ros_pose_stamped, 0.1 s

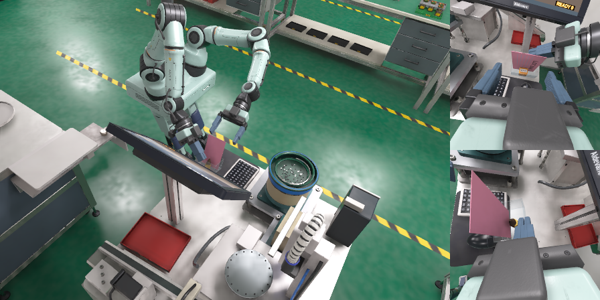R 397 -388 145, 74 -22 -63, 4 -93 37, 1. L 418 -272 181, 4 -93 -36, -100 -5 0, 94. Camera 847 -1011 1042, -33 58 -74, 83 55 6
right_pose: {position: {x: 0.3971, y: -0.3882, z: 0.1451}, orientation: {x: 0.898, y: 0.097, z: 0.397, w: 0.163}}
right_gripper: {position: 0.0008}
left_pose: {position: {x: 0.4183, y: -0.2723, z: 0.1812}, orientation: {x: 0.598, y: -0.569, z: 0.407, w: 0.390}}
left_gripper: {position: 0.0937}

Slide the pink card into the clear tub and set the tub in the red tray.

right_pose: {position: {x: 0.3622, y: -0.3936, z: 0.1323}, orientation: {x: 0.906, y: 0.053, z: 0.401, w: 0.129}}
right_gripper: {position: 0.0000}
left_pose: {position: {x: 0.4179, y: -0.2714, z: 0.1822}, orientation: {x: 0.598, y: -0.569, z: 0.407, w: 0.391}}
